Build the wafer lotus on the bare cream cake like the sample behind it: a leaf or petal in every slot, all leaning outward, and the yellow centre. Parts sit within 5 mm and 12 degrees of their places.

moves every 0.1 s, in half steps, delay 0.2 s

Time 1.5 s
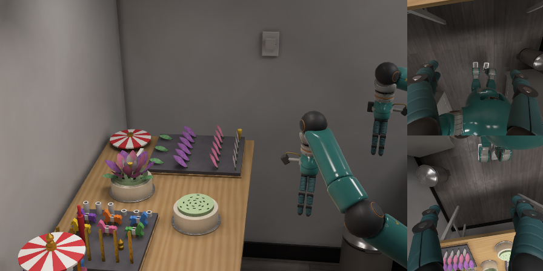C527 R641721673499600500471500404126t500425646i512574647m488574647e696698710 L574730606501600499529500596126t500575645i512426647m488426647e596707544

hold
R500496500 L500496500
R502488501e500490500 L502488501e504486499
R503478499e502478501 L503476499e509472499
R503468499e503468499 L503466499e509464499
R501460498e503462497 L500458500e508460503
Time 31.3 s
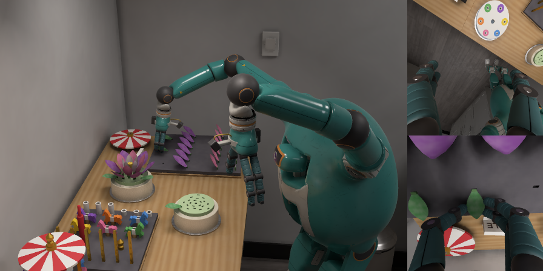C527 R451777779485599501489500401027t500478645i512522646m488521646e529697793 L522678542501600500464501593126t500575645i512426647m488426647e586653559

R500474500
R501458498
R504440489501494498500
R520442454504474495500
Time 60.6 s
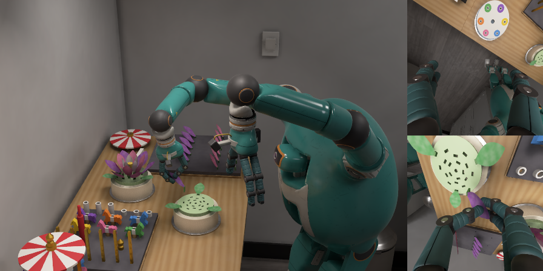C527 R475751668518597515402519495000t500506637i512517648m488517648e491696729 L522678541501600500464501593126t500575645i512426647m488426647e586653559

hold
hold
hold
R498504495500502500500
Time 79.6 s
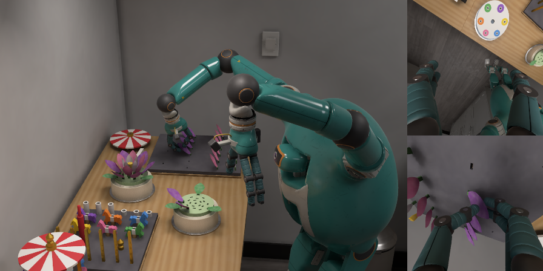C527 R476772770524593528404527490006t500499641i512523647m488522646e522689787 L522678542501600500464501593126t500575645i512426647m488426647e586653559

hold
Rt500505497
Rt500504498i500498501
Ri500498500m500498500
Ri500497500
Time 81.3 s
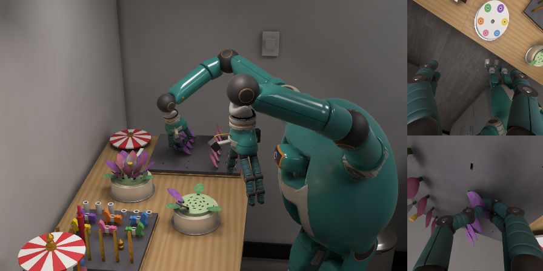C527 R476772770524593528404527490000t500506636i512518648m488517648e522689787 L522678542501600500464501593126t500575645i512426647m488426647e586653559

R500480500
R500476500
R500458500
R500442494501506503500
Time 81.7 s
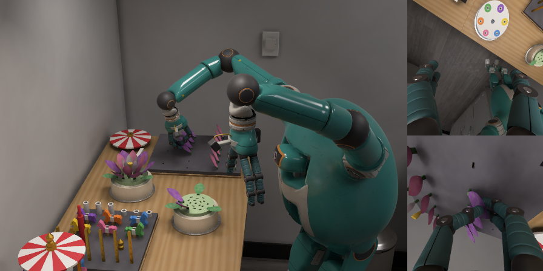C527 R476769770524593528404527490000t500506636i512518648m488517648e524688787 L522678542501600500464501593126t500575645i512426647m488426647e586653559

R504442463507534515500
R509452429512562527500
R513472412512578532500
R513488407514586534500
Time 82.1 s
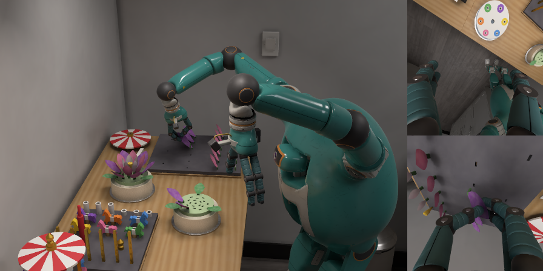C527 R477757764521594527402519508000t500506636i512518648m488517648e525686788 L522678542501600500464501593126t500575645i512426647m488426647e586653559

R513494405512588534500e472490476
R512496403510588533500e467488472
R513496405508590532500e467492467
R513500405506590532500e462500464
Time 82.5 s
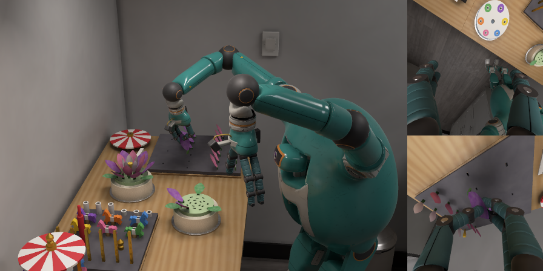C527 R480754740512596524432491572000t500506636i512518648m488517648e520683783 L522678542501600500464501593126t500575645i512426647m488426647e586653559

R510492404503592535500e467488461
R513498407502592532500
R512494405500592530500
R512496405497592528500
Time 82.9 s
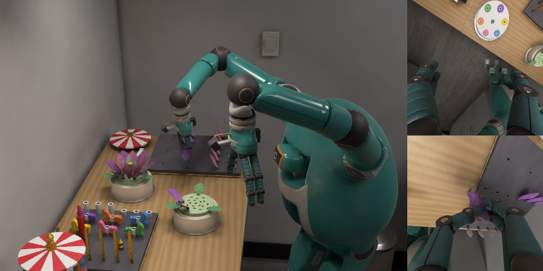C527 R483754722505598521488480597000t500506636i512518648m488517648e511682773 L522678542501600500464501593126t500575645i512426647m488426647e586653559

R512496405494592530500
R512496405494592530500e466486433
R513496405493592527500e468482426
R513496407491592526500
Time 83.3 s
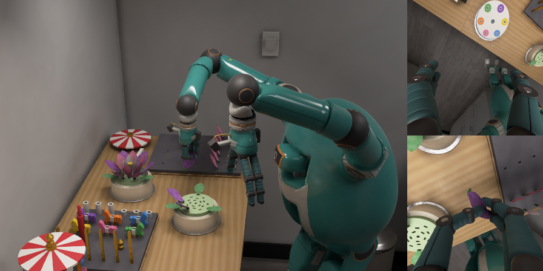C527 R485752700498599517557487581000t500506636i512518648m488517648e503680759 L522678542501600500464501593126t500575645i512426647m488426647e586653559

R511496406487592525500
R511494406485592525500
R513494407483590524500e486484417
R513496407481590523500e492482417
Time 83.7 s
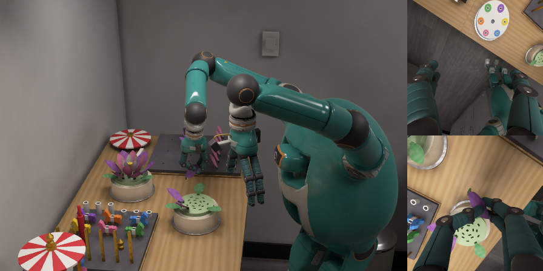C527 R488752679490599514597506526000t500506636i512518648m488517648e497678742 L522678542501600500464501593126t500575645i512426647m488426647e586653559

R513496407480592521500e498486415
R513494407480590521500
R513498413479584518500
R512500422479576518500
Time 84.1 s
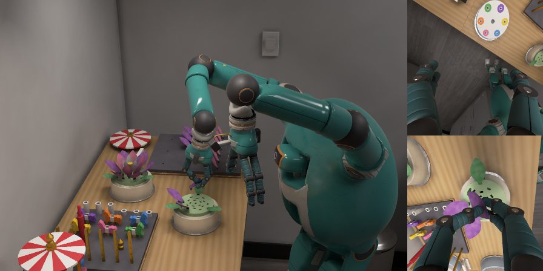C527 R491750658483598510588520457000t500506636i512518648m488517648e496674722 L522678542501600500464501593126t500575645i512426647m488426647e586653559

R509508444483556513500
R505518468489532507500
R500514487495514502500
R499504497497504501500
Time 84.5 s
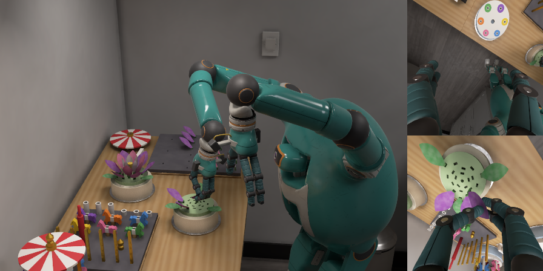C527 R493752643477597508554519418000t500506636i512518648m488517648e498675710 L522678541501600500464501593126t500575645i512426647m488426647e586653559

R500500500
hold
R502500501
R506504502503498499500
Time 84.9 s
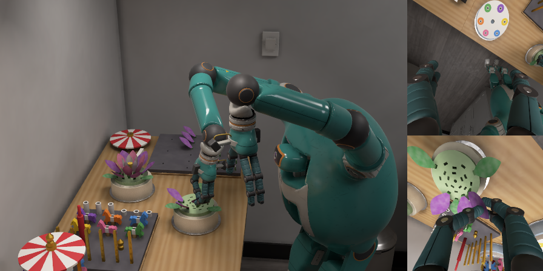C527 R493753642477597507551518416000t500506636i512518648m488517648e498675709 L522678542501600500464501593126t500575645i512426647m488426647e586653559

R509508503505496498500
R511510504506494496500
R509508503506494496500
R504508501
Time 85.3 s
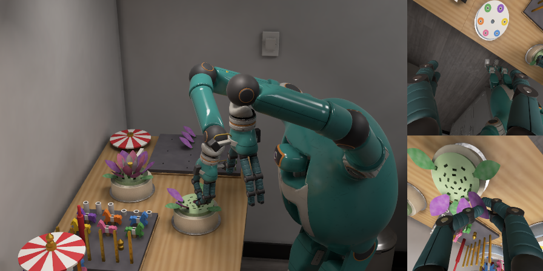C527 R495754643478597509553520418000t500506636i512518648m488517648e497676708 L522678542501600500464501593126t500575645i512426647m488426647e586653559

R498508499
R496506499
R496506499
hold
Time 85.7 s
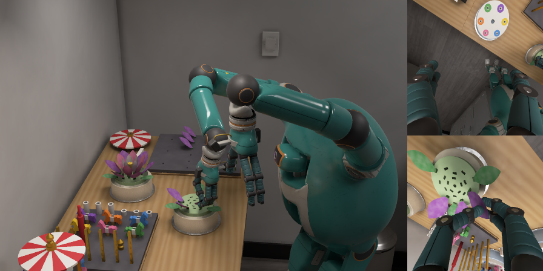C527 R495756643479597510555520419000t500506636i512518648m488517648e497677708 L522678542501600500464501593126t500575645i512426647m488426647e586653559

R498504499499500504500
R504506501497500509500
R509508503494500513500
R508506503494500513500
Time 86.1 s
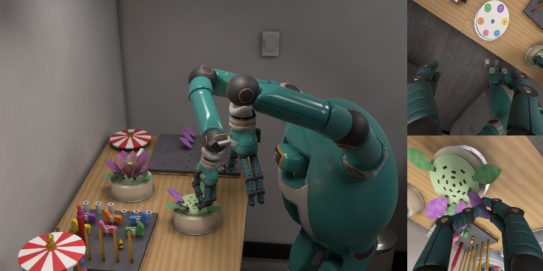C527 R495757643477597510555521419000t500506636i512518648m488517648e497677707 L522678542501600500464501593126t500575645i512426647m488426647e586653559

R505506504497500509500
R516512495498496506500e528450474
R519516494498494506500e574390439
R499500504497502509500e600374435
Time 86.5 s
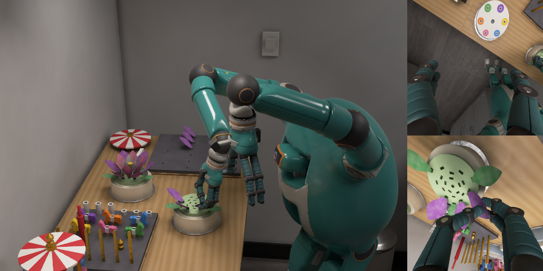C527 R497759643469595506553522418000t500506636i512518648m488517648e500672705 L522678542501600500464501593126t500575645i512426647m488426647e585653559

R491496508t500502499i500496499e571424461
R492496504497502501500
hold
Ri500496499
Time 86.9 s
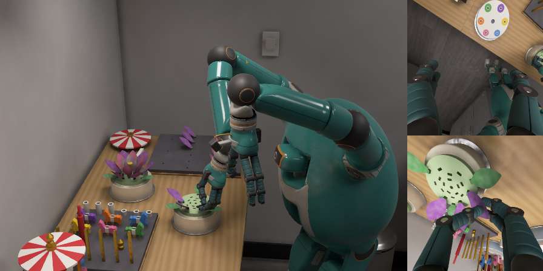C527 R497759644465594505552524418000t500506636i512517648m488517648e514654696 L522678541501600500464500593126t500575645i512426647m488426647e586653559

hold
hold
hold
R500500500
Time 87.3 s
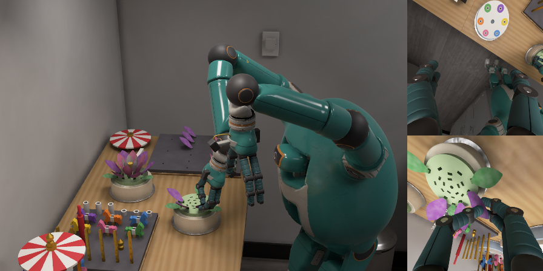C527 R497759644465594504552523418000t500506636i512517648m488517648e514654697 L522678542501600500464501593126t500575645i512426647m488426647e586653559

hold
hold
Rt500497502i500501500m500501500
Rt500495504i500502500m500502500
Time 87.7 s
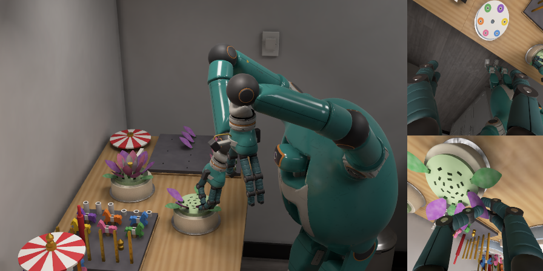C527 R497759644465594504552523418000t500506636i512517648m488517648e514654697 L522678542501600500464501593126t500575645i512426647m488426647e586653559

hold
Rt500495503i500502499
Rt500497502m500502500
Rt500499501
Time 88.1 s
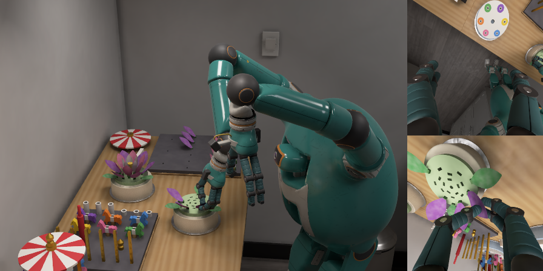C527 R497759644465594504552523418000t500502640i512519648m488519648e514654697 L522678542501600500464501593126t500575645i512426647m488426647e586653559

Ri500502500
Ri500502500m500502500
Ri500502500
Ri500502500
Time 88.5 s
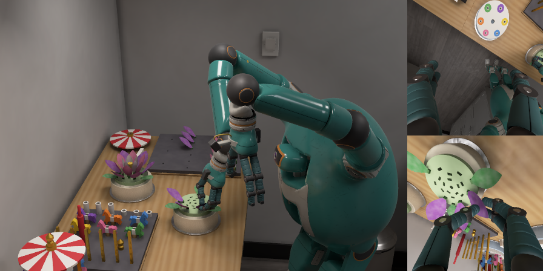C527 R497759644465594504552523418003t500500641i512520647m488520648e514654696 L522678542501600500464501593126t500575645i512426647m488426647e586653559

Rm500502500
Rt500499501
hold
Rt500499500m500501500
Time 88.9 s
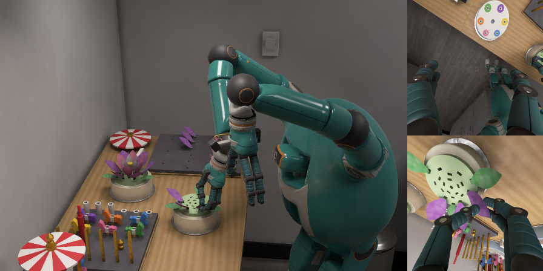C527 R497759644465594504552523418005t500500641i512522647m488522648e514654697 L522678542501600500464501593126t500575645i512426647m488426647e586653559

hold
hold
R499500502
hold
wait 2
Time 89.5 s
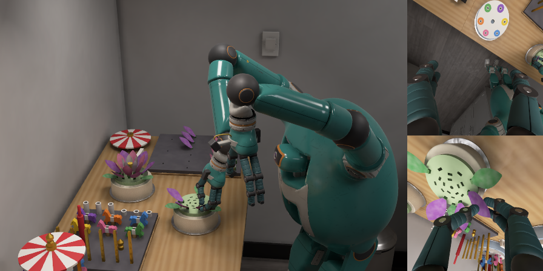C527 R497759644465594504552523418007t500499641i512523647m488523648e514654697 L522678542501600500464501593126t500575645i512426647m488426647e586653559

R506492494t500501500m500499499
R514480490
R515464493502496501500m500500499
R511454504505488498500
R498466544518462491500
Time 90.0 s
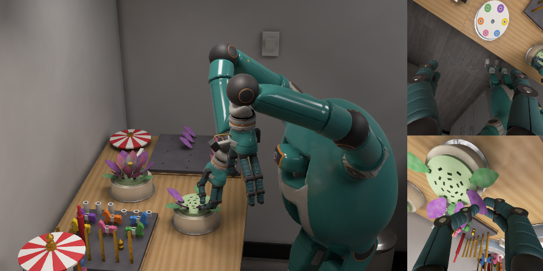C527 R499756643465594504553523418006t500499641i512523647m488522647e516652697 L522678542501600500464501593126t500575645i512426647m488426647e586653559

R485488581529432484500
R478500602534418480500
R476504606535414478500
R479504605531410477500
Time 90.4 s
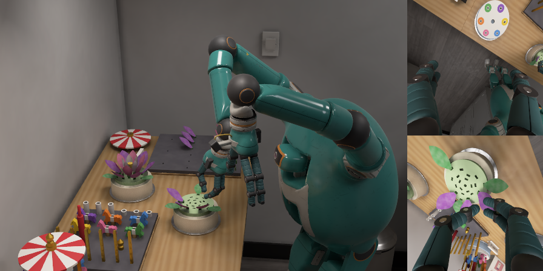C527 R498750654470595506580528447006t500500641i512523647m488523647e511651714 L522678542501600500464501593126t500575645i512426647m488426647e585653559

R480502603529410476500e489520606
R479504605527410476500e498522603
R479504605524408474500e503532609
R480502603522410474500e507544610
